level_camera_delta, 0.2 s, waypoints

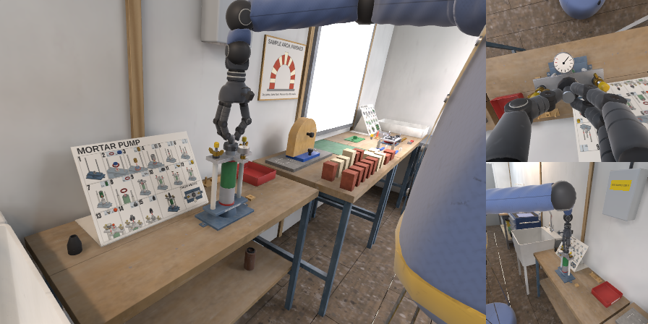R -16 219 907, 2 100 2, -81 3 -58, 12, tips 0 -18 177, 15 15 178, -15 17 178. Base. Camera 528, 3 33 94, 100 -9 0

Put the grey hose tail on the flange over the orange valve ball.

R500499499501546500488t500509497i500493497m500491497 B500500499
